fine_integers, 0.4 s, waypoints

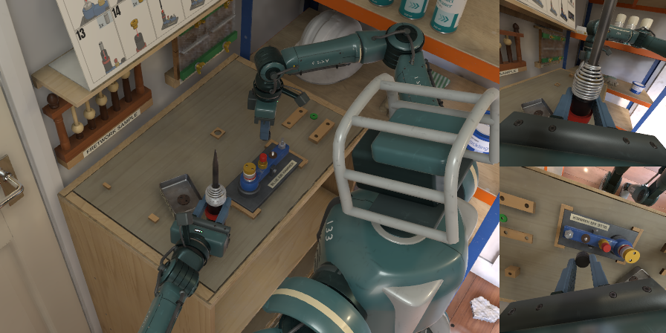R 463 -243 1021, -1 0 -100, -49 87 1, 25. L 385 44 1089, 32 -94 -9, -95 -32 0, 35. Base. Camera -99 639 2101, 37 -54 -76, -80 -60 4
46317,-24254,102070,7864,-30288,-56,2538,38542,4368,108899,15249,-10926,13937,3464,0,0,0

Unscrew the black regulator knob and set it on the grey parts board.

53101,-24313,95443,1674,-31302,-30,1744,38587,4386,109017,15223,-10905,13950,2571,-1,11,-1
